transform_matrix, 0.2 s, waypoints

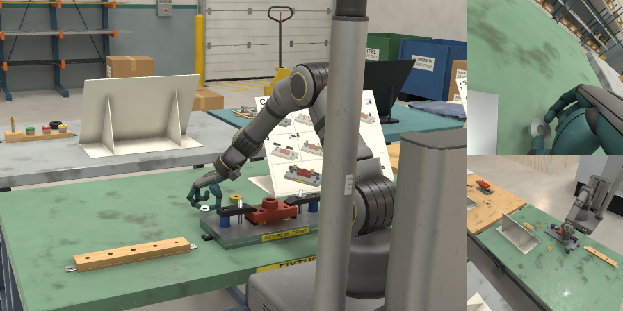R 541 120 20, 0 0 -100, 67 74 0, 12, tips 14 22 91, 14 56 92, 5 37 55. Base. Camera -764 694 578, 86 -43 -28, -44 -90 2
matrix: -0.738 0.675 -0.001 0.541 0.675 0.738 0.003 0.120 0.003 0.001 -1.000 0.020; gripper: 0.012; thumb: 0.014 0.022 0.091; index: 0.014 0.056 0.092; middle: 0.005 0.037 0.055
base: 0.000 0.000 0.000

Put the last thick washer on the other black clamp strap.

matrix: -0.734 0.675 -0.080 0.461 0.674 0.738 0.034 0.093 0.082 -0.029 -0.996 0.100; gripper: 0.000; thumb: 0.014 0.025 0.090; index: 0.014 0.052 0.090; middle: 0.005 0.037 0.054
